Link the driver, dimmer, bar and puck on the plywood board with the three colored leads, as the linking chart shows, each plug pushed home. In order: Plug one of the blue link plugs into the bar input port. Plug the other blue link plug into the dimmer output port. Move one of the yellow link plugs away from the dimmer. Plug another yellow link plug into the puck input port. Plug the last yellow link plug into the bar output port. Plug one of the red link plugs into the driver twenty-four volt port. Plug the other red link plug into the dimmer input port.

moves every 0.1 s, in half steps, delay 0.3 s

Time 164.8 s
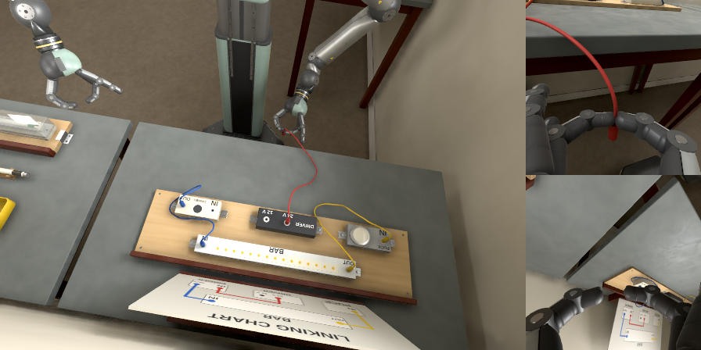C563 R384666385525584452581509557022t500479629i523603629m500519631r477603629e339588487 L531721416458540419411498545000t500511629i523419644m500494629r477422645e610639484

L446400454493506504500e512492471
L443410444493506504500e503506467
L442420433494506506500
L440430422494506506500
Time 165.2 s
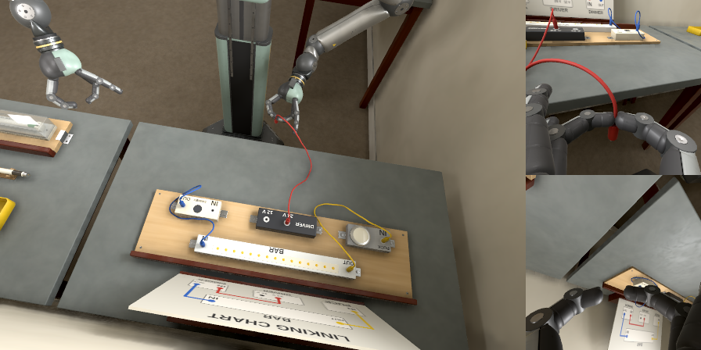C563 R384666385525584452581509557022t500479629i523603629m500519631r477603629e339588487 L519698408453536419413497549000t500511629i523419644m500494629r477422645e615633479

L440440415493504504500
L441450409495504503500
L440460403496506505500
L442472399494506506500
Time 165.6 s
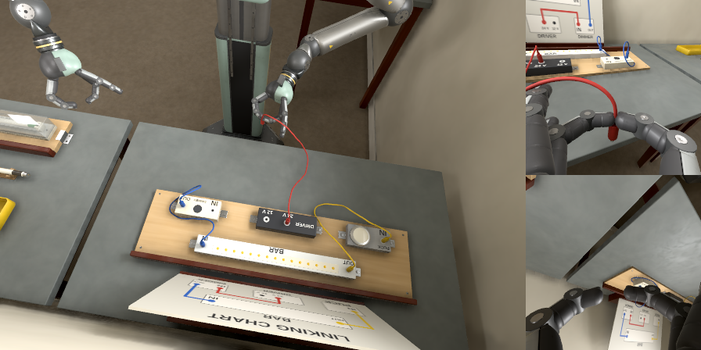C563 R384666385525584452581509557022t500479629i523603629m500519631r477603629e339588487 L507685392450531419415497552000t500511629i523419644m500494629r477422645e611640472

L446482394493506504500e453546428
L448492393495504503500e450540423
L448500390495504503500
L451510391495506503500
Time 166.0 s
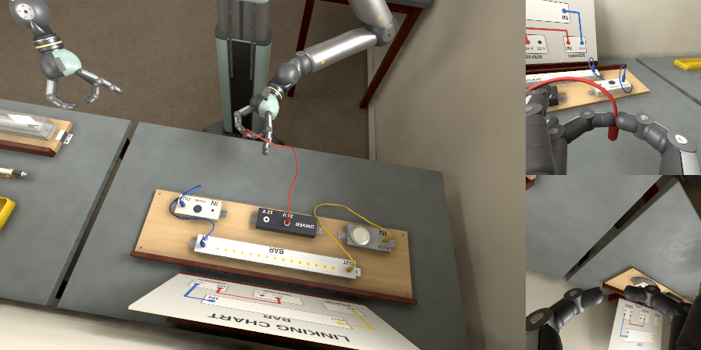C563 R384666385525584452581509557022t500479629i523603629m500519631r477603629e340588487 L494679370446526420417496555000t500511629i523419644m500494629r477422645e602651459

L457520392496506505500
L461530395496504505500e434520431
L465538406495504503500e437514439
L475538428e445510452
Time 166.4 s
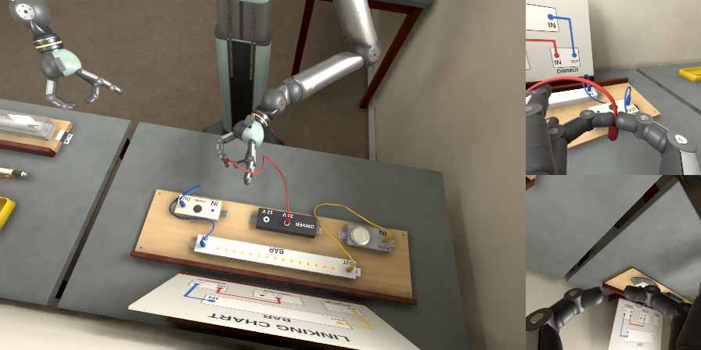C563 R384666385525584452581509557022t500479629i523603629m500519631r477603629e340588488 L482681345442521421419496558000t500511629i523419644m500494630r477422645e588658443

L485536448498502501500e457508466
L494530466e469506477
L498524478e478504484
L499518487
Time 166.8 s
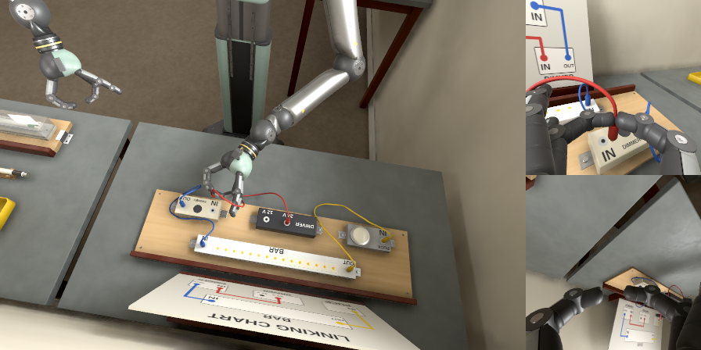C563 R384666385525584452581509557022t500479629i523603629m500519631r477603629e340588488 L476689327440518422420496560000t500511629i523419644m500494630r477422645e576661432

L500512493
hold
hold
hold
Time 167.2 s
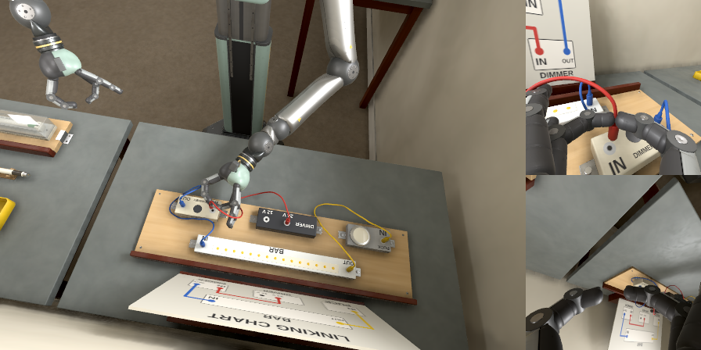C563 R384666385525584452581509557022t500479629i523603629m500519631r477603629e340588488 L475693323440518422420496560000t500511629i523419644m500494630r477422645e573661430

L505508504497498499500
L506516506496498498500
L503514505
L502508503499500498500
L502508503
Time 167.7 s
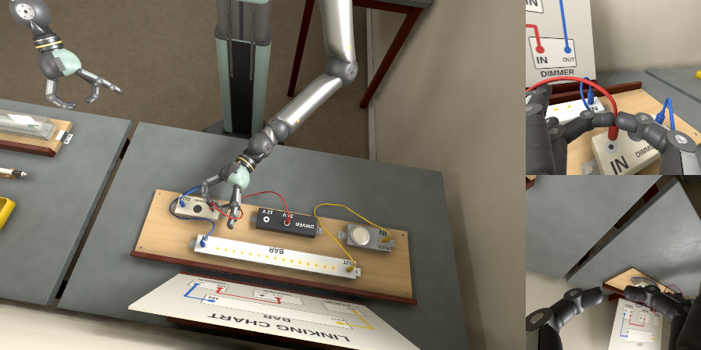C563 R384666385525584452581509557022t500479629i523603629m500519631r477603629e340588488 L475695324441518421420498560000t500511629i523419644m500494630r477422645e572662430

L504510502
L503510501
L502514503
L505518504
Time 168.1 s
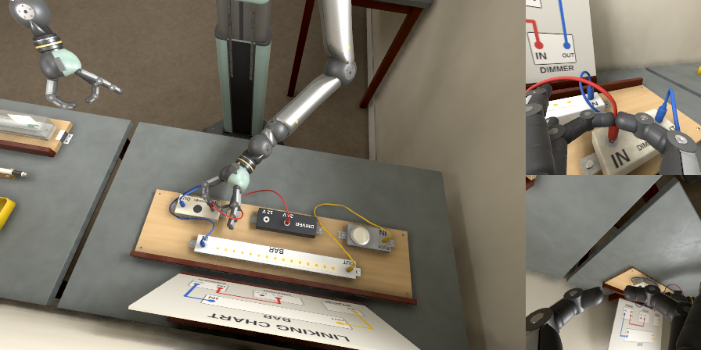C563 R384666385525584452581509557022t500479629i523603629m500519631r477603629e340588488 L475697324441517421420499560000t500511629i523419644m500494630r477422645e571662431

L506520506
L506524506
L506528506
L506524506
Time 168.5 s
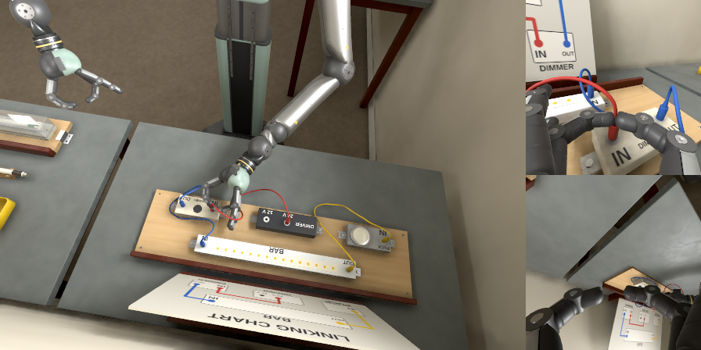C563 R384666385525584452581509557022t500479629i523603629m500519631r477603629e340588488 L475698324441516421420498560000t500511629i523419644m500494630r477422645e570663431

hold
hold
hold
hold
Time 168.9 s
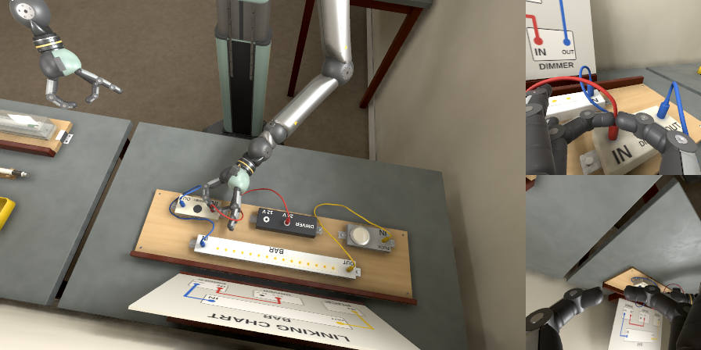C563 R384666385525584452581509557022t500479629i523603629m500519631r477603629e339588488 L475699324441516421420498560000t500512629i523419644m500494630r477422645e569663431

hold
hold
L506514506
L503508505
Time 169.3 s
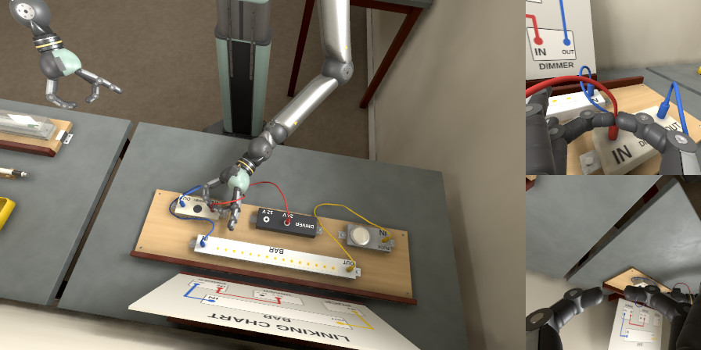C563 R384666385525584452581509557022t500479629i523603629m500519631r477603629e339588488 L475699324441516421420498560000t500512629i523419644m500494630r477422645e569663431

L503504505
L502498503
L502496503
hold
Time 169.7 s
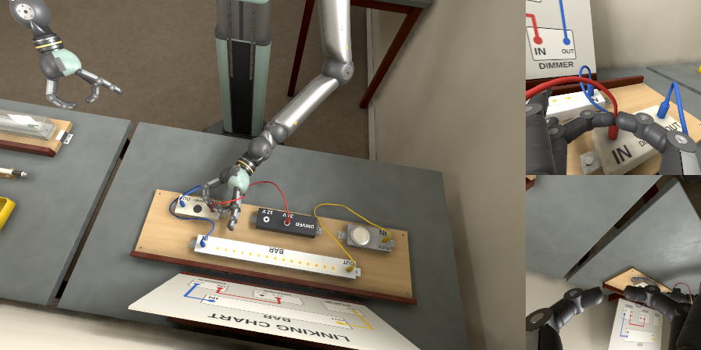C563 R384666385525584452581509557022t500479629i523603629m500519631r477603629e340588488 L475699324441517421420498560000t500511629i523419644m500494630r477422645e570663431

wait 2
L503496501t500488492i500501500
Lt500493495i500495497m500511492r500494497
Lt500502498i500487492m500498498r500483491
Lt500509500i500486492m500488500r500482489
Lt500510501i500487491m500486501r500485490
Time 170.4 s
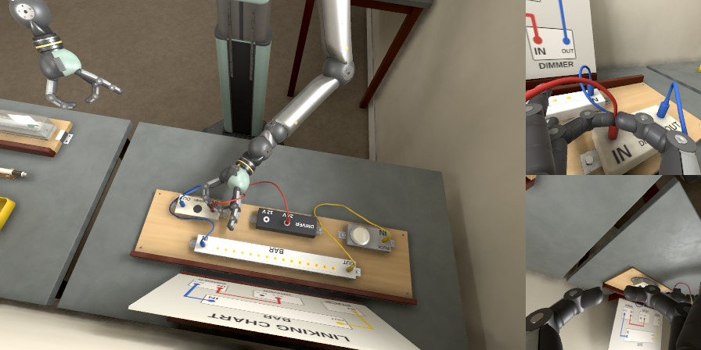C563 R384666385525584452581509557022t500479629i523603629m500519631r477603629e340588488 L475699324441518421420499560000t500511629i523420644m500494630r477422645e570663431

L502498503t500509501i500489491m500488502
Lt500504500i500495496m500495501
Lt500501500i500496497r500496496
Lr500496496
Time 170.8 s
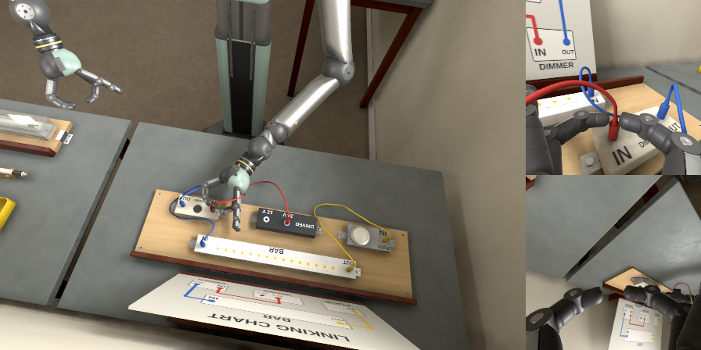C563 R384666385525584452581509557022t500479629i523603629m500519631r477603629e340588488 L475699324441518421420499560018t500519629i523404635m500483630r477404635e570663431

Li500496496
Lr500497498
Li500497497
Li500496496r500496496
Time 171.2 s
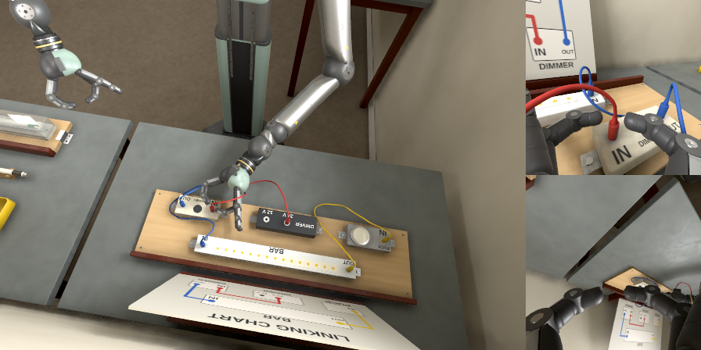C563 R384666385525584452581509557022t500479629i523603629m500519631r477603629e340588488 L475699324441518421420499560023t500521629i523400632m500480631r477402633e570663431

L504498502i500496496
L510494512r500498498
L519492526e524494511
L525492539e534494519
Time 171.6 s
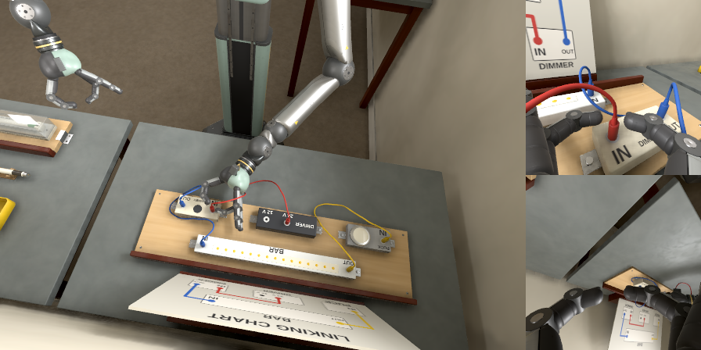C563 R384666385525584452581509557022t500479629i523603629m500519631r477603629e340588488 L475699324441518421420499560023t500521629i523401632m500480631r477398630e570663431

L525492553e536496529
L525492572e541498545
L524490589502500499500i500495495e546494553
L525490598512500492500i500494495e556484550
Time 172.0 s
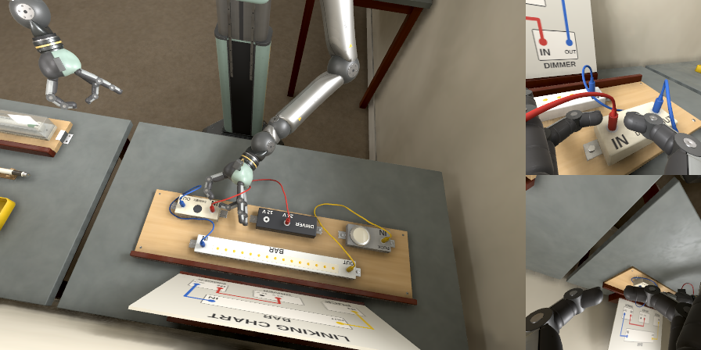C563 R384666385525584452581509557022t500479629i523603629m500519631r477603629e340588488 L479698330441518421420499560023t500521629i523401633m500480631r477397629e577662436

L525490598522500483500i500494494e560474538
L525486591538500473500i500493493e559464514
L525478579548500467500i500495495
L525464558542502468500i500498498
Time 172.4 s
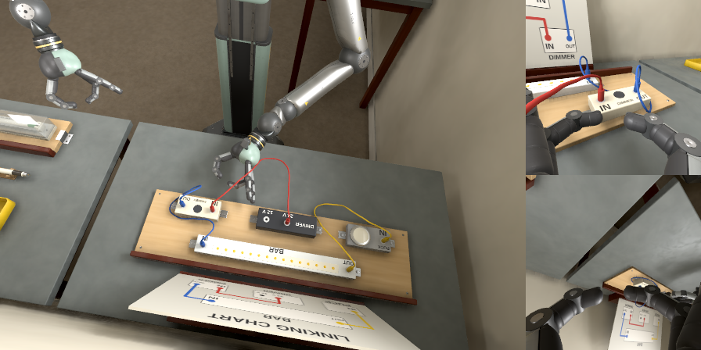C563 R384666385525584452581509557022t500479629i523603629m500519631r477603629e340588488 L484696350442526423420498560023t500521629i523400631m500480631r477397629e590658447

L525452539530502476500i500499499
L517452522517500486500
L510460512
L506476506502500499500i500497497
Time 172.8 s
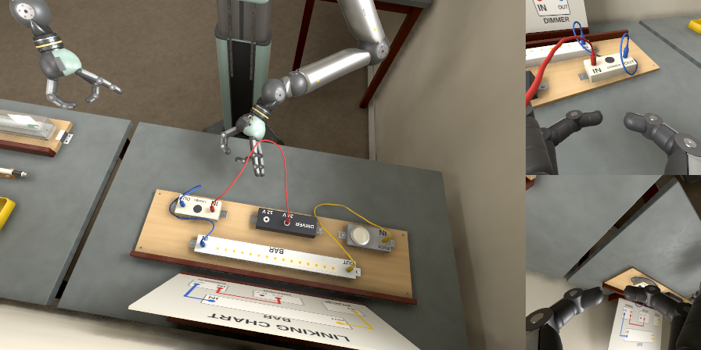C563 R384666385525584452581509557022t500479629i523603629m500519631r477603629e340588488 L489691365451559436420498560023t500521629i523399630m500480631r477397629e599650442

hold
hold
hold
hold
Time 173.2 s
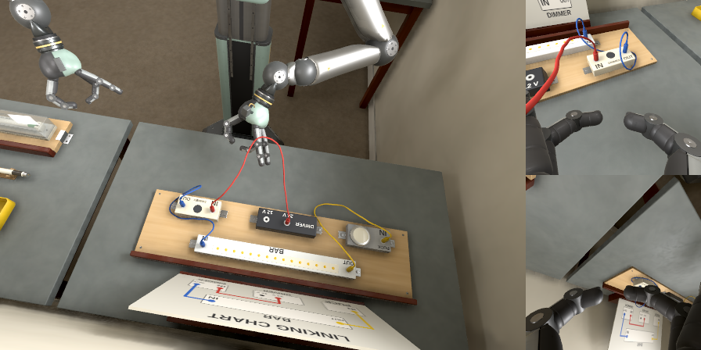C563 R384666385525584452581509557022t500479629i523603629m500519631r477603629e340588488 L491684368454564439419499559023t500521629i523399631m500480631r477397629e600648440

hold
L497506514t500504500m500497500
L491512527503502501500t500507500m500493500
L489514538506504506500t500511501m500490500
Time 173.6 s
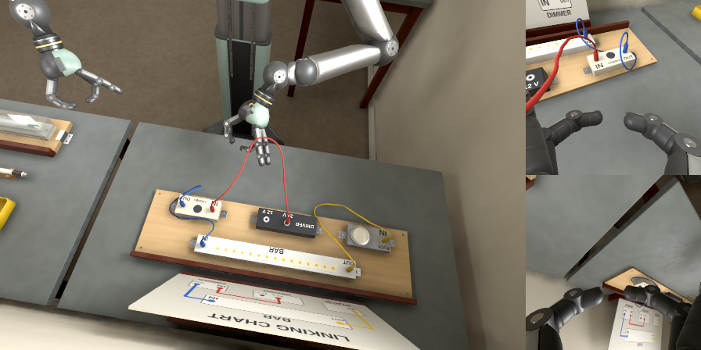C563 R384666385525584452581509557022t500479629i523603629m500519631r477603629e340588488 L491684368454564439419499559023t500521629i523399631m500480631r477397629e600648440

L487516546509506511500t500510501m500491500
L485514555513508513500
L484510560516510514500t500503500e513488506
L484506560516510514500t500501499e514486503
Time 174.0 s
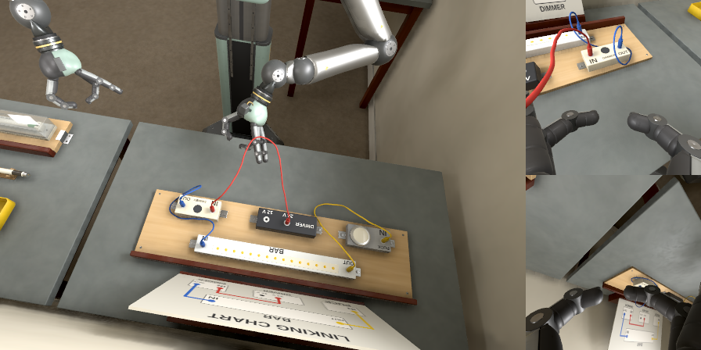C563 R384666385525584452581509557022t500479629i523603629m500519631r477603629e340588488 L489687374451565442421495561037t500528629i523399631m500473631r477397629e601649444

L483504559516510514500e513490506
L482502557513510513500e509494511
L484498553509508511500e508496512
L488498544507504507500
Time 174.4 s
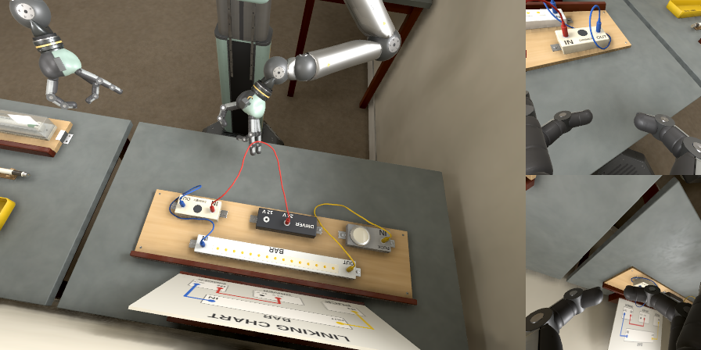C563 R384666385525584452581509557022t500479629i523603629m500519631r477603629e340588488 L484689388440566454427478565046t500533629i523399631m500469631r477397629e603647446

L491498534
hold
L500498504
hold
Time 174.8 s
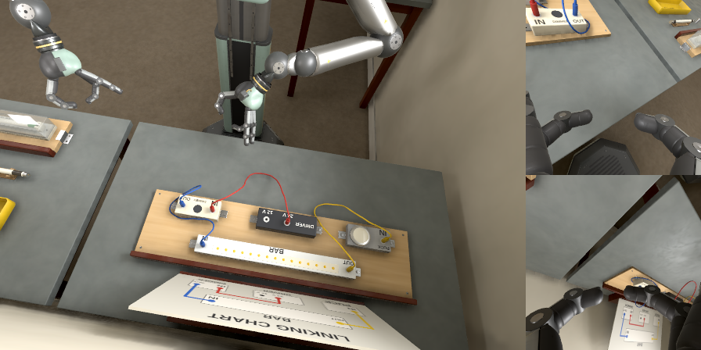C563 R384666385525584452581509557022t500479629i523603629m500519631r477603629e340588488 L481689398435564460431470566046t500533629i523399631m500469631r477397629e604647449

hold
hold
hold
hold
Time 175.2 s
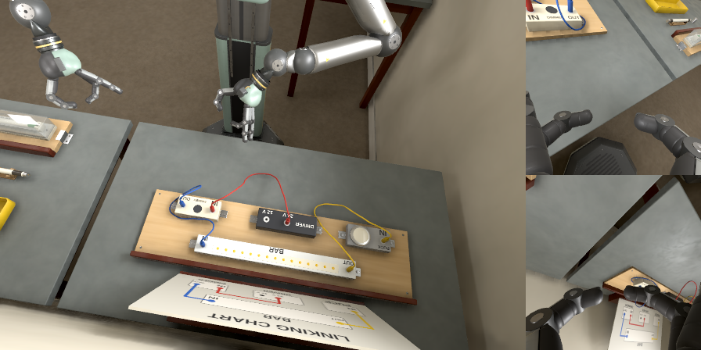C563 R384666385525584452581509557022t500479629i523603629m500519631r477603629e340588488 L481689398435564460431470566046t500533629i523399631m500469631r477397629e604647449

hold
hold
hold
hold
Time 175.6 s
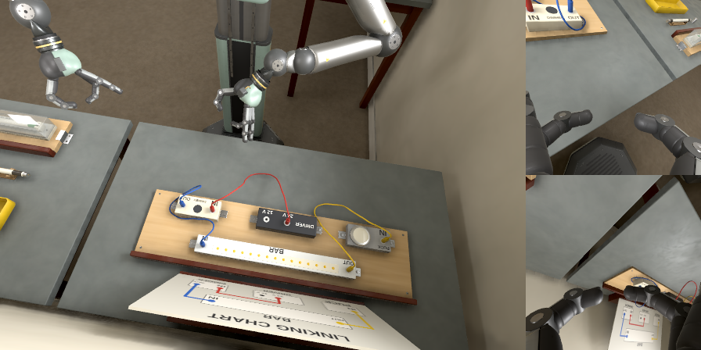C563 R384666385525584452581509557022t500479629i523603629m500519631r477603629e340588488 L481689398435564460431470566046t500533629i523399631m500469631r477397629e604647449

hold
hold
hold
hold
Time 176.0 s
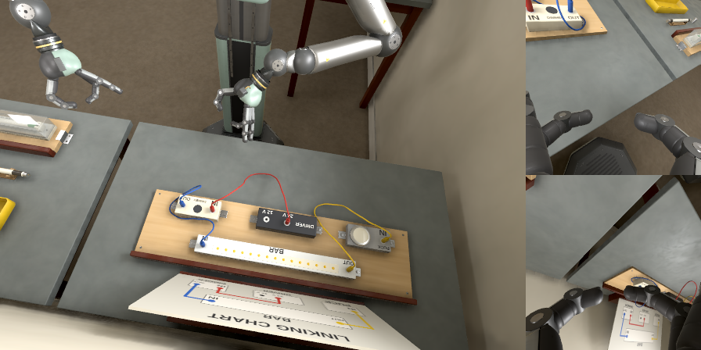C563 R384666385525584452581509557022t500479629i523603629m500519631r477603629e340588488 L481689398435564460431470566046t500533629i523399631m500469631r477397629e604647449

done
